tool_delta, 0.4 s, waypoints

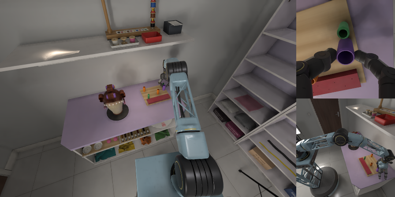R 188 859 974, 0 100 1, 100 0 2, 29, tips 0 -28 176, 30 116 164, 0 25 178, -30 113 167. Base. Camera 938, 0 74 67, 100 0 0

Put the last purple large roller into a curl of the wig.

R496489458510491510485t500512496i500487508m500482494r500493504 B500500500
